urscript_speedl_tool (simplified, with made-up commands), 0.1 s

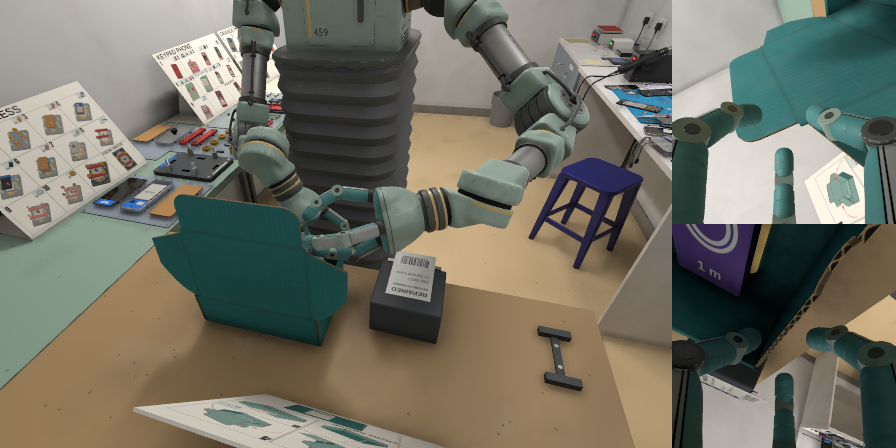R -34 490 536, 45 86 -22, 34 7 94, 44, tips 0 -30 146, 26 15 147, -26 15 146. L -43 321 395, -98 18 -6, 17 98 11, 43, tips 0 30 147, 26 -15 147, -26 -15 147. Base. Camera 555, -3 61 79, 100 4 0

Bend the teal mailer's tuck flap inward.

right: speedl(in_tool([0.003, 0.009, 0.004, 0.00, 0.00, 0.00]), a=5)
right: rq_move(175)
right: set_thumb([0.000, 0.000, 0.000])
right: set_index([0.000, 0.000, 0.000])
right: set_middle([0.000, 0.000, 0.000])
left: speedl(in_tool([0.045, 0.006, 0.044, 0.04, -0.03, 1.17]), a=5)
left: rq_move(178)
left: set_thumb([0.000, 0.000, 0.000])
left: set_index([0.000, 0.000, 0.000])
left: set_middle([0.000, 0.000, 0.000])
set_base([0.000, 0.000, 0.00])
